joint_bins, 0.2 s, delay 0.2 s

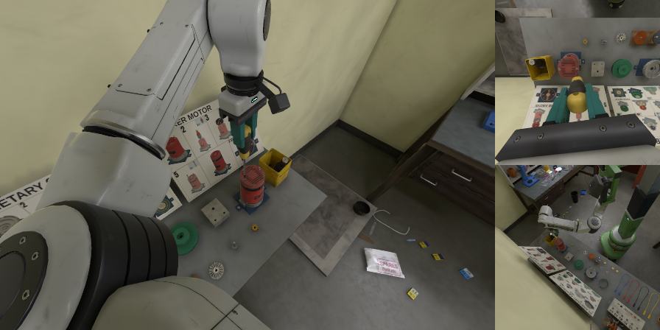R joints -60 82 73 84 -79 -107 -67, 832 162 356, 0 0 -100, -72 69 1, 31. Torso joints 586. Base. Head -6 52. Camera 517 187 650, 61 -6 -79, -10 -99 0

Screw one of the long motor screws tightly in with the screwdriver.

127 131 131 128 125 132 38 58 127 128 128 128 128 128
